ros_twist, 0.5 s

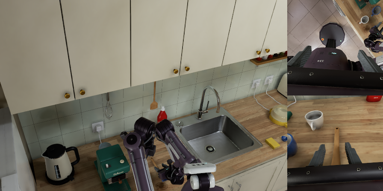R 340 -453 48, 67 -58 -46, -65 -76 1, 46. L 306 -37 557, 0 0 -100, 0 -100 0, 110. Camera 51 702 1489, 27 -76 -59, -94 -35 2

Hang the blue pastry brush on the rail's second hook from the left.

right_twist: {linear: {x: -0.010, y: 0.012, z: -0.020}, angular: {x: 0.06, y: 0.04, z: 0.02}}
right_gripper: {position: 0.046}
left_twist: {linear: {x: 0.000, y: 0.000, z: 0.000}, angular: {x: 0.00, y: 0.00, z: 0.00}}
left_gripper: {position: 0.110}
